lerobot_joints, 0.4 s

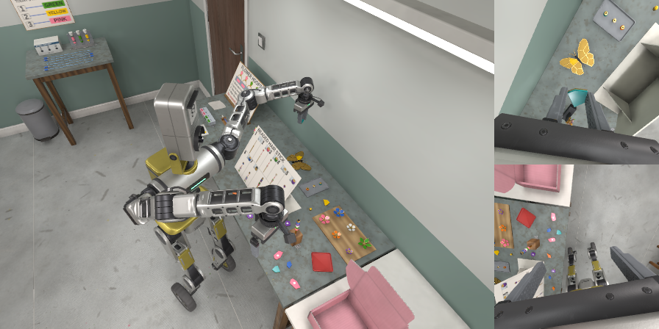R joints 136 0 -123 48 -36 100 -140, 488 -32 466, 0 0 -100, 0 -100 0, 110. L joints 73 120 -62 77 -87 103 -42, 121 694 320, 0 5 -100, -1 -100 -5, 31. Torso joints 468. Base. Camera 751 -415 1296, -46 50 -73, 73 68 0
{"right_j1.pos": 135.5, "right_j2.pos": -0.4, "right_j3.pos": -123.2, "right_j4.pos": 48.5, "right_j5.pos": -36.4, "right_j6.pos": 100.5, "right_j7.pos": -140.0, "right_grip.pos": 100, "left_j1.pos": 73.1, "left_j2.pos": 120.2, "left_j3.pos": -61.5, "left_j4.pos": 76.8, "left_j5.pos": -87.1, "left_j6.pos": 103.5, "left_j7.pos": -41.6, "left_grip.pos": 28, "t1.pos": 468.4, "forward.pos": 0.0, "left.pos": 0.0, "turn_left.pos": 0.0}

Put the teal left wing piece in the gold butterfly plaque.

{"right_j1.pos": 135.5, "right_j2.pos": -0.3, "right_j3.pos": -123.2, "right_j4.pos": 48.9, "right_j5.pos": -36.5, "right_j6.pos": 100.2, "right_j7.pos": -139.9, "right_grip.pos": 100, "left_j1.pos": 78.9, "left_j2.pos": 124.0, "left_j3.pos": -83.1, "left_j4.pos": 83.1, "left_j5.pos": -84.8, "left_j6.pos": 84.3, "left_j7.pos": -70.7, "left_grip.pos": 23, "t1.pos": 469.7, "forward.pos": -0.2, "left.pos": 0.0, "turn_left.pos": 0.0}
